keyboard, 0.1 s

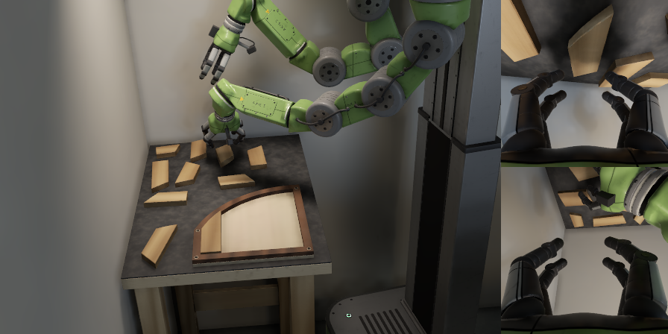R -163 630 1718, -52 85 -1, 2 0 -100, 60, tips 18 -38 147, 18 38 147, -18 38 147, -18 -38 147. L -140 848 1716, -12 81 58, -98 0 -20, 60, tips 18 38 147, 18 -38 146, -18 -38 147, -18 38 146. Base. Camera 910, -3 49 87, 100 6 0

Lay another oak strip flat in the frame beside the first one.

L> f11 thumb 0 -1 0 index 0 2 0 middle 0 1 0 ring 0 -2 0
